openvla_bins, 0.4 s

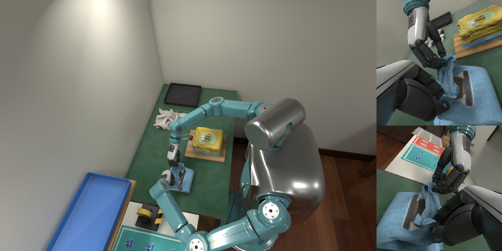R -64 224 1223, 24 71 66, -55 66 -51, 0, tips 15 43 123, 21 56 125, 5 55 124. L -85 313 1154, 28 53 80, 22 77 -60, 0, tips 15 -41 123, 20 -57 125, 4 -56 125. Base. Camera 1195, -5 -62 -78

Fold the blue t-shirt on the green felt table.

106 140 151 125 143 118 0 128 128 128 128 128 128 128 128 128 106 139 151 124 144 117 0 128 128 128 128 128 128 128 128 128 128 128 128
